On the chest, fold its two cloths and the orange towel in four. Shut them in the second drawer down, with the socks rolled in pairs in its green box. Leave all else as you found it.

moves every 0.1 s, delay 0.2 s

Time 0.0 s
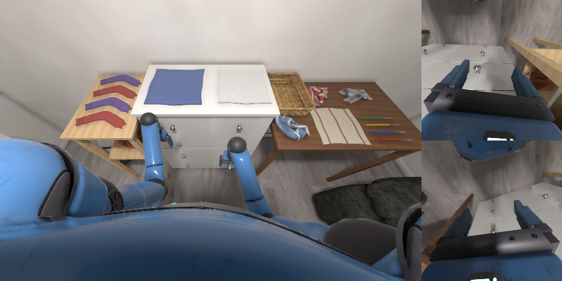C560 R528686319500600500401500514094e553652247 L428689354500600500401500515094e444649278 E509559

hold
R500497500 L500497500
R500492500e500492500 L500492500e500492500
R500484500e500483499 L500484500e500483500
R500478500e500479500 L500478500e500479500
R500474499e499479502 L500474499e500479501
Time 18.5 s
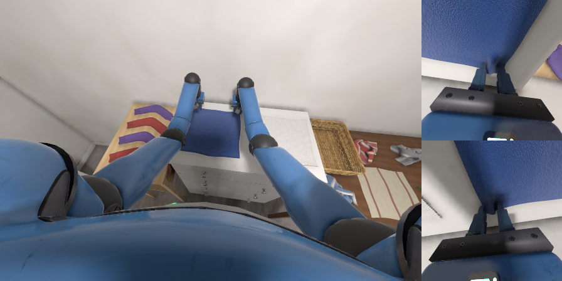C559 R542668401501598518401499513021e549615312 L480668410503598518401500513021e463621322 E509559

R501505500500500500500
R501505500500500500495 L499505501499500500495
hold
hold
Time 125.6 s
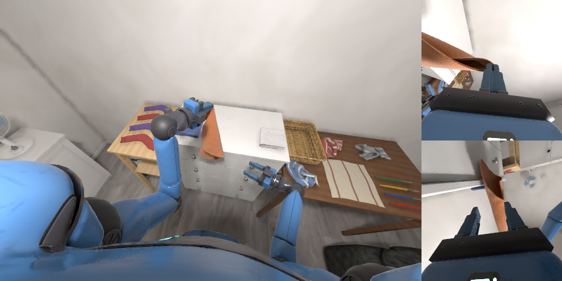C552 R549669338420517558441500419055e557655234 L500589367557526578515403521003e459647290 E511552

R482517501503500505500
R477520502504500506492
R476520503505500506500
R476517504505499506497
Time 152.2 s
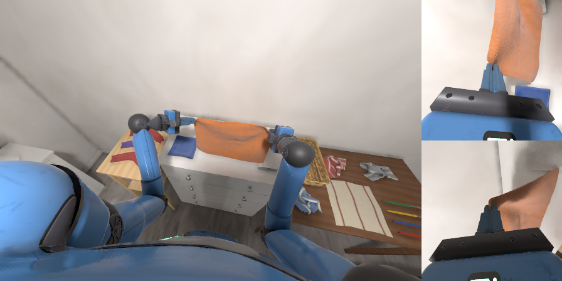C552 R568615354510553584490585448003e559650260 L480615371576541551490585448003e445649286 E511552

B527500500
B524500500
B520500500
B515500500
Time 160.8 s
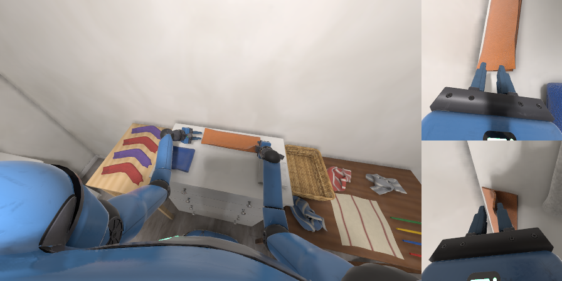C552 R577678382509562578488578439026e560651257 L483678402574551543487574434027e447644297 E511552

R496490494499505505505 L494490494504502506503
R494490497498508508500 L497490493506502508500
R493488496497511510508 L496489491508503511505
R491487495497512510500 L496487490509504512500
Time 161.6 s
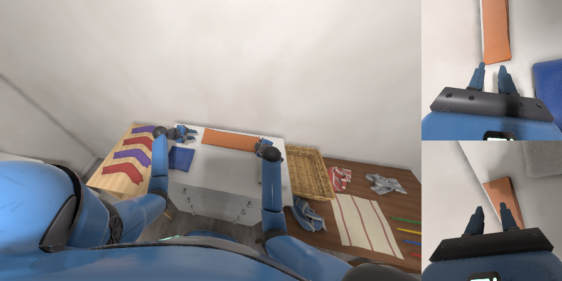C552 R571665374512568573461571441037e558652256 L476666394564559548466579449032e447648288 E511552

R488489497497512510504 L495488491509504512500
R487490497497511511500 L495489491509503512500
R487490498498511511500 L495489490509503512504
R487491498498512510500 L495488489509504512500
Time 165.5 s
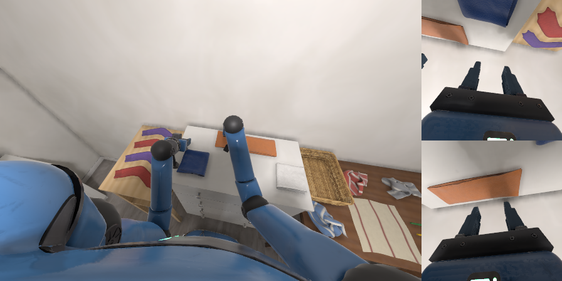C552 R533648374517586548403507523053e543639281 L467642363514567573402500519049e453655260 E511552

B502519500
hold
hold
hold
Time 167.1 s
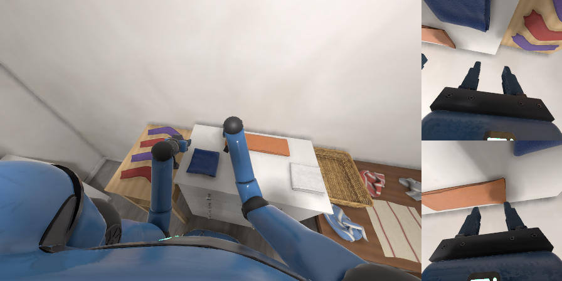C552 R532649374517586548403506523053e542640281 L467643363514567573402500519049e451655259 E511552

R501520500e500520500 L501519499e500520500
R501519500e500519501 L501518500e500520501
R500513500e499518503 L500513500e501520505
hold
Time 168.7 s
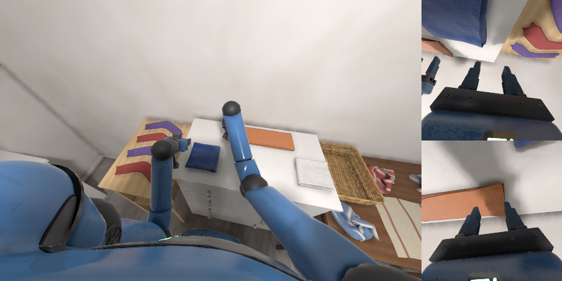C552 R532651388516594530403510522053e540625298 L467642363514567573402500519049e451655260 E511552

R501519518494500502500
R501515513496500501500
R500509507498500501500
hold
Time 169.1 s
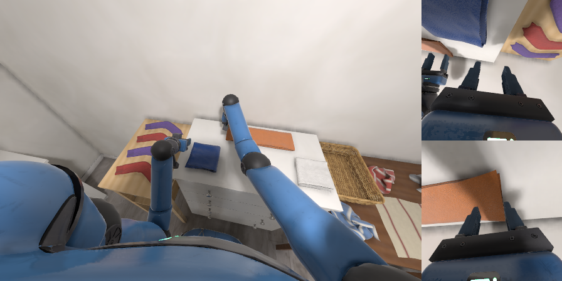C552 R532659398514598517403511521053e540609310 L467642363514567573402500519049e451655260 E511552

hold
hold
R501503499
R501507499
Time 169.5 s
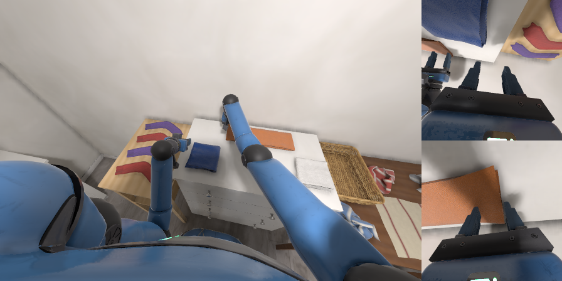C552 R532662400513598515403510521053e540604313 L467642363514567573402500519049e451655260 E511552

R501508499
R501507500 L500500500
R501504500
hold
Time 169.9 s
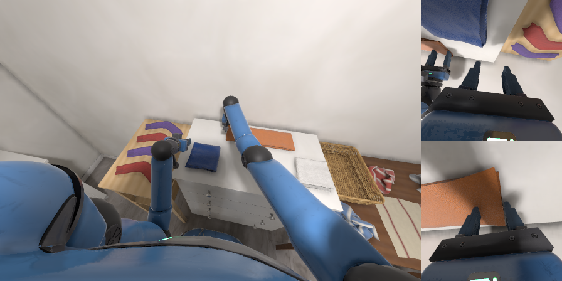C552 R533664400513598515403510521053e540605313 L467642363514567573402500519049e451655260 E511552

hold
hold
hold
R500501500
R500502500
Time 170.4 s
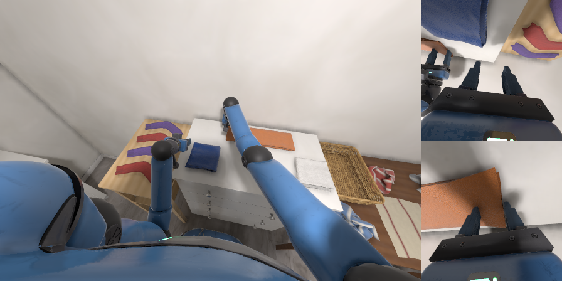C552 R533665400513598515403510521053e541605313 L467642363514567573402500519049e451655260 E511552

R501502500
R501502500500500499497
R501503500500500499496
R500503500500500500509
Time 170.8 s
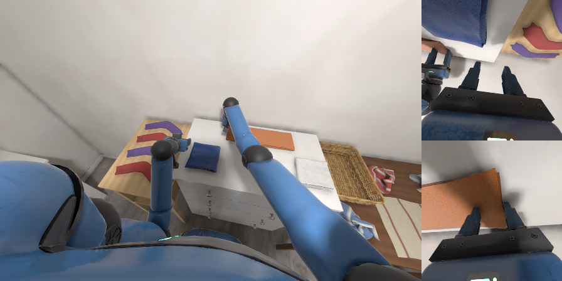C552 R533666400514598515403510521053e541604313 L467642363514567573402500519049e451655260 E511552

R500503500
R501502500500500500497
R501502500
hold
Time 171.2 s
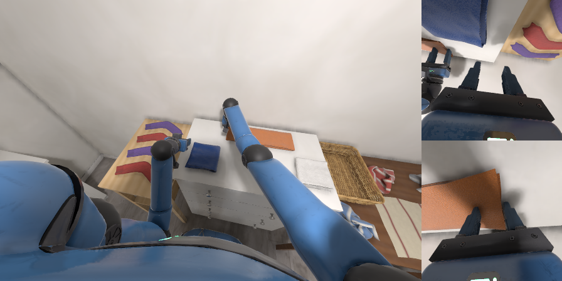C552 R533667400514598515403511521052e540604313 L467642363514567573402500519049e451655260 E511552

R501503500500500500494
hold
hold
R501503500500500500496
R501503500500500499500
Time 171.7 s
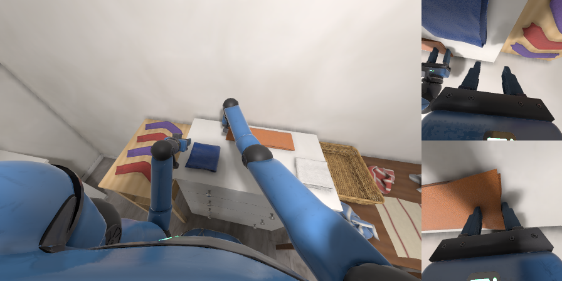C552 R533667400514598515403510521045e541604313 L467642363514567573402500519049e451655260 E511552

R502503500500500499494
R503503500499500499500
R504503500499500498496
R504503500
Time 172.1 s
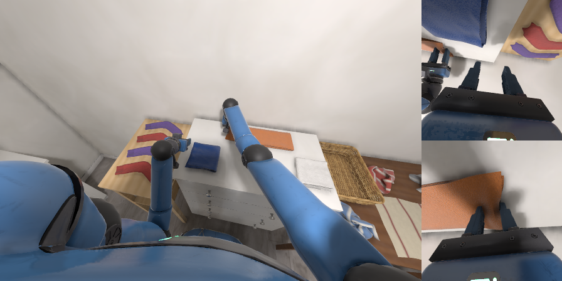C552 R534667400515598515403511521036e541604313 L467642363514567573402500519049e451655260 E511552

R504503499500501499494
R505503499500501498500
R504503499500500498496
R504504499499500498500
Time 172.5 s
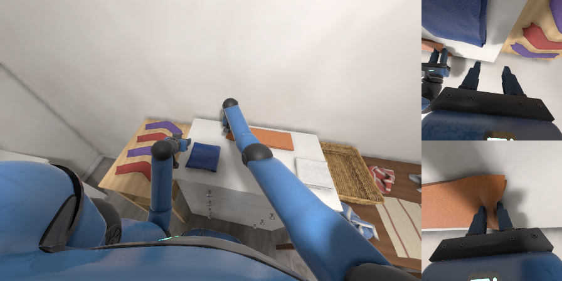C552 R535667400517597514403514522026e541603314 L467642363514567573402500519049e452655260 E511552

R503504499499500498495
R504504499
R504504499499500499494
R504503499499501498500
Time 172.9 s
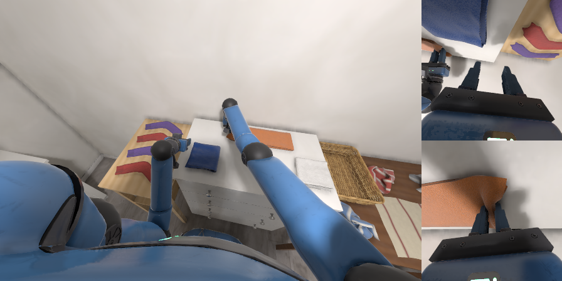C552 R536667400520597514404517522018e540602314 L467642363514567573402500519049e452655260 E511552

R504504499500501498493
R504504499500500498493
R504505498499500499494
R503504498499500499494
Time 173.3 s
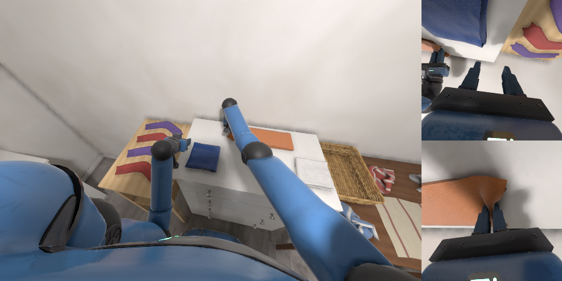C552 R537666400523596514404519523011e540601314 L467642363514567573402500519049e451655260 E511552

R501505498499500500495
R501506498499500500495
hold
hold
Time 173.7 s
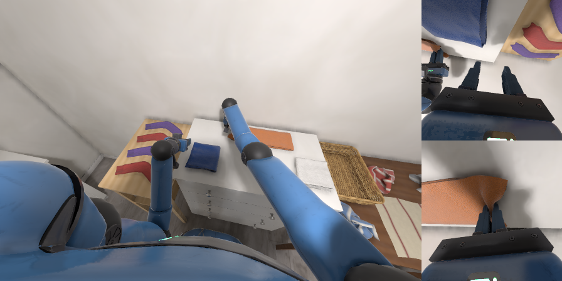C552 R538666400524596514405520523009e540602314 L467642363514567573402500519049e451655260 E511552

hold
hold
hold
R501495499500499502500
R502490498501499503500
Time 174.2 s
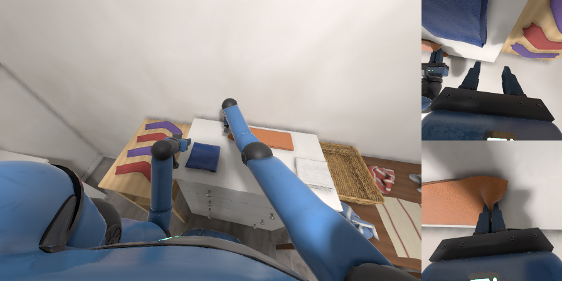C552 R538666400524596513405521523008e540601314 L467642363514567573402500519049e451655260 E511552

R504483498503499504500
R506476498504499505500
R508473498504498506500
R510474497504498507500
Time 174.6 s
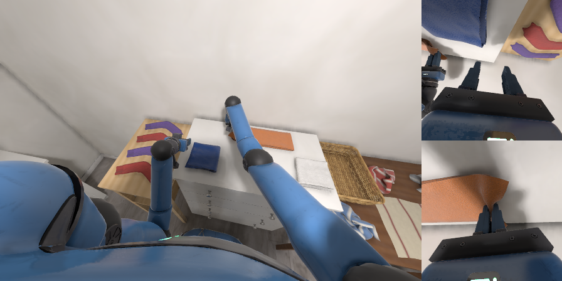C552 R539660399519597517404515522008e542608311 L467642363514567573402500519049e451655260 E511552

R514475497504498507500
R516477497505498506500
R517478497505499506500
R517480496505499507500
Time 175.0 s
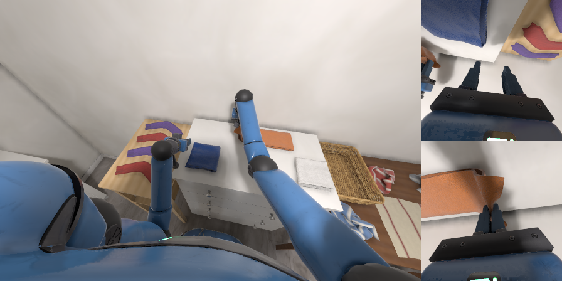C552 R546648398508597525402503519008e549615307 L467642363514567573402500519049e451655260 E511552

R518480496506499508500
R520481495506499508500
R522483495505499507500
R523486495505499507500
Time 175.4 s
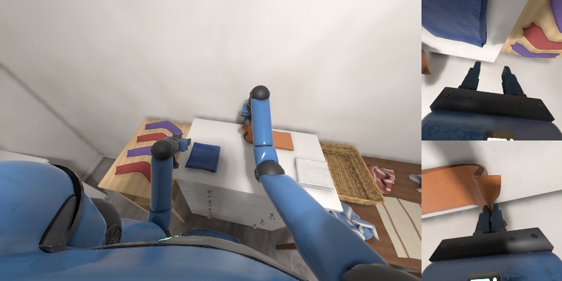C552 R553640396499595532402492518008e554618306 L467642363514567573402500519049e451655260 E511552

R523489495506498508500
R524491495506498508500
R525493495506498509500
R525493495505498509500
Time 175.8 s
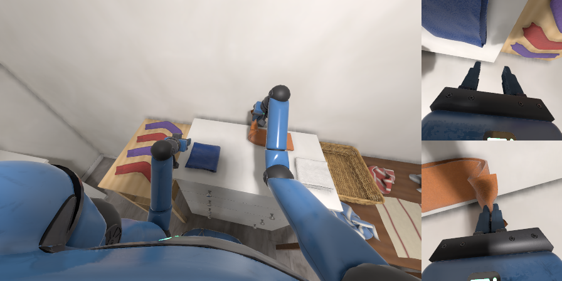C552 R563634394487591540403480515008e562622303 L467642363514567573402500519049e451655260 E511552

R526495494505498508500
R525498494505497509500
R525502495504497509500
R526505495503498509500
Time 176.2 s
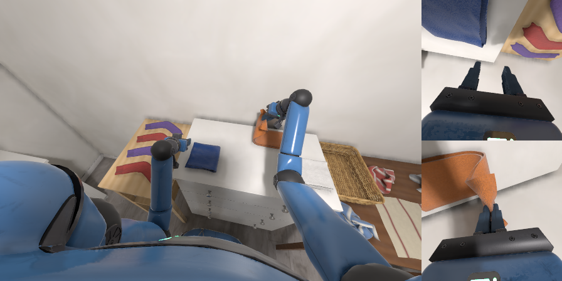C552 R576632391473584547407465509008e574625298 L467642363514567573402500519049e451655260 E511552

R525508495503498509500
R524509495503498509500
R523511495502498508500
R522513495502498508500
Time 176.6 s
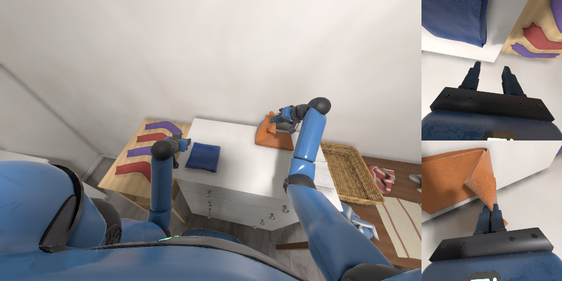C552 R585634389462578549411454504008e580625295 L467642363514567573402500519049e451655260 E511552

R521514496502498508500
R520516496502498507500
R520518496501498507500
R519519496501499508500
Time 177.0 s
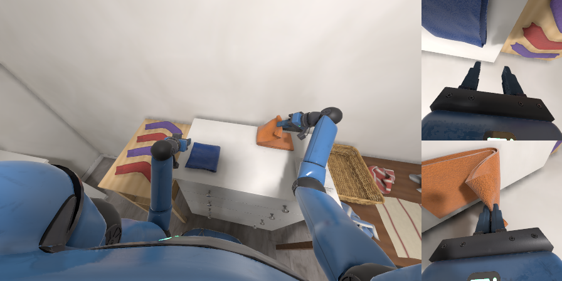C552 R595640388451572550417444500008e588625292 L467642363514567573402500519049e451655260 E511552

R517519496501499507500
R517520496501498506500
R516521496501498506500
R514521497500499506500
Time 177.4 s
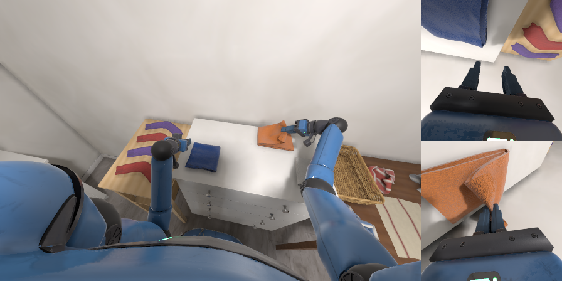C552 R603649386443565550424435497008e593624291 L467642363514567573402500519049e451655260 E511552

R511518497500499505500
R508512498500499503500
R504506499500500502500
hold
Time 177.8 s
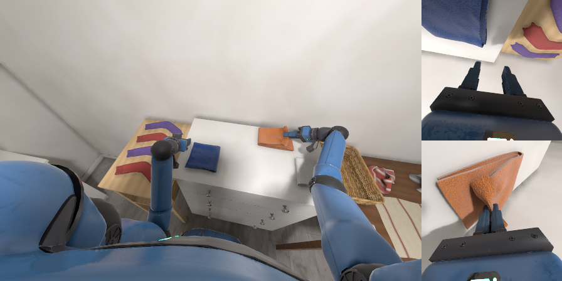C552 R609658385436560549430429495008e599619291 L467642363514567573402500519049e451655260 E511552

R500500499500500500500
hold
hold
R500500496
R500499492500500500516
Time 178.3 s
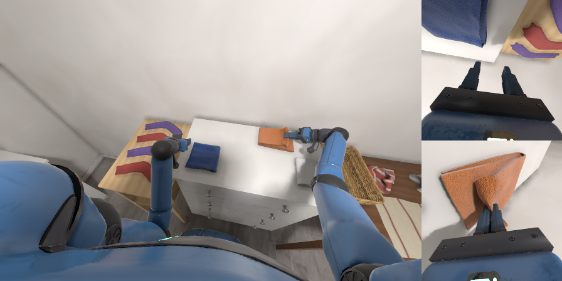C552 R610659385436559549430429495008e600617292 L467642363514567573402500519049e451655260 E511552

R498497494
R495495498500500500531
R494493499
R495492498500499501533
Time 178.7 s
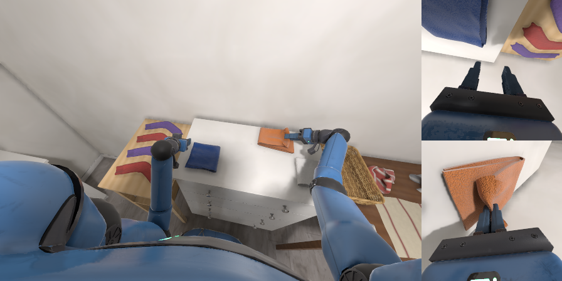C552 R610659382436560549430429495008e599620290 L467642363514567573402500519049e451655260 E511552

R496492498
R498492498500500500500
R503492495
R509489492
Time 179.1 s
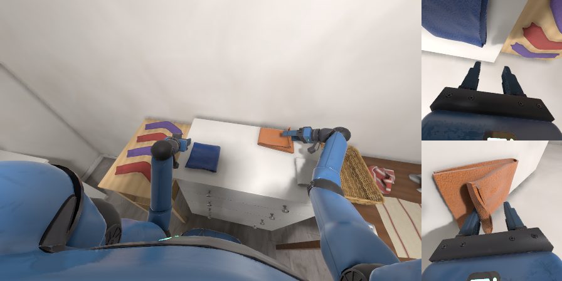C552 R608655382436560548430429495052e598622289 L467642363514567573402500519049e451655260 E511552

R514486489
R516485488
R515488492501501497500
R514490497501501494500
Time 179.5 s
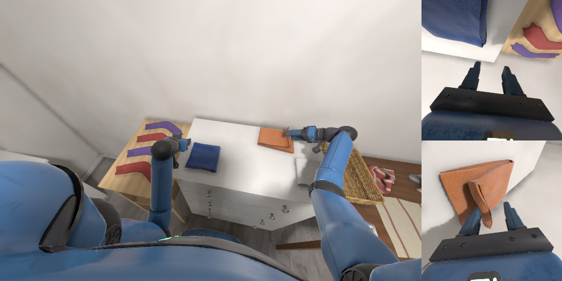C552 R612650378436560548430429495052e601622287 L467642363514567573402500519049e451655260 E511552

R515489497501501491500
R515486497502502487500
R510486497503503486500
R505485498503503486500
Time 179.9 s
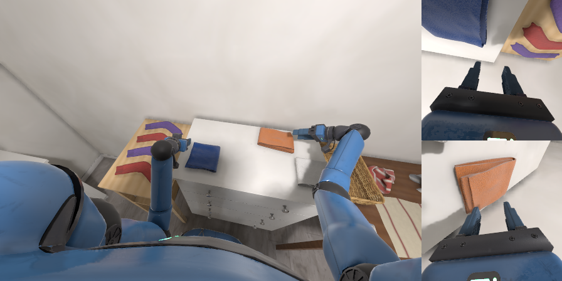C552 R619645376444566551422437495052e601623286 L467642363514567573402500519049e451655260 E511552

R498484494502503486500
R492483489502504487500
R488483483502504487500
R485484479501504487500
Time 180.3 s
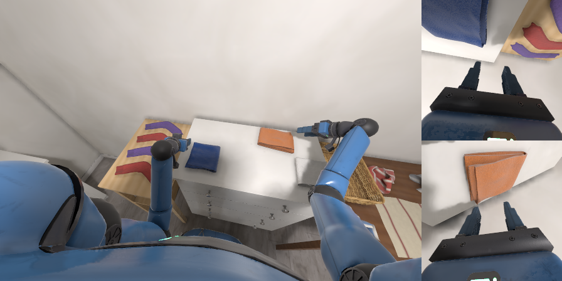C552 R621639374460573555411454497052e598626284 L467642363514567573402500519049e451655260 E511552

R483488478501504487500
R482493478502504487500
R479497479502505487500
R475499481503507488500
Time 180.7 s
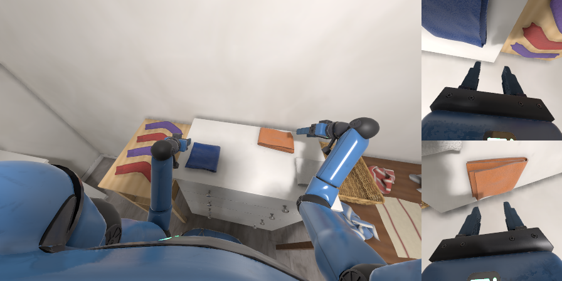C552 R614632365482578560403475503052e587637277 L467642363514567573402500519049e451655260 E511552

R470500481503508489500
R467500482503508490500
R471499485502506492500
R479499489502504494500
